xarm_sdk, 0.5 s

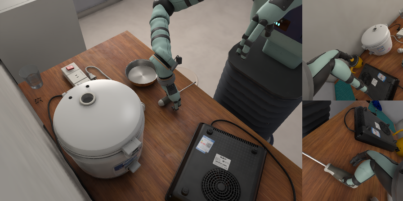R 408 -182 29, -15 -26 -95, 21 93 -29, 44, tips 13 10 104, 20 67 105, 5 68 105. L 405 29 454, 0 0 -100, -100 0 0, 81, tips 13 10 103, 18 -89 104, 3 -90 105. Camera 834 185 778, -39 -45 -80, -76 65 1
right.set_servo_cartesian([407.7, -182.1, 29.0, -163.1, -4.8, 166.2])
right.set_gripper_position(469)
right.move_thumb(13.0, 10.3, 104.2)
right.move_index(19.7, 67.3, 105.3)
right.move_middle(5.4, 67.6, 105.1)
left.set_servo_cartesian([404.5, 29.4, 454.4, 179.9, 0.1, -90.0])
left.set_gripper_position(850)
left.move_thumb(12.7, 10.3, 103.3)
left.move_index(17.8, -89.0, 104.3)
left.move_middle(3.5, -89.5, 105.3)

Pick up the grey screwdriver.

right.set_servo_cartesian([408.1, -196.3, 39.7, -163.2, -5.4, 172.1])
right.set_gripper_position(460)
right.move_thumb(12.2, 10.7, 104.3)
right.move_index(19.8, 67.1, 105.3)
right.move_middle(5.4, 67.8, 105.1)
left.set_servo_cartesian([404.6, 29.5, 454.5, 179.9, 0.0, -90.0])
